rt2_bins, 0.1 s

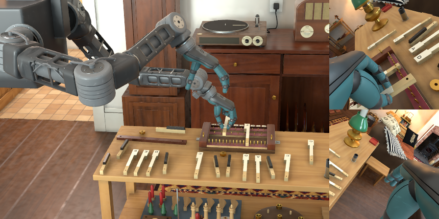R 587 -60 406, 0 0 -100, 100 0 0, 96, tips 15 -12 123, 21 106 124, 4 106 125, -13 107 122. L 617 338 89, 5 -1 -100, -100 0 -5, 7, tips 15 -35 124, 24 -58 125, 6 -58 126, -10 -43 55. Base. Camera 768 -1673 1019, -18 90 -39, 98 18 -4

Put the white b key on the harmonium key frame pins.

0 128 128 128 128 128 128 0 128 128 128 128 128 128 128 128 128 128 128 128 128 129 123 128 128 128 255 128 128 128 128 128 128 128 128 128 128 128 128 128 128 128
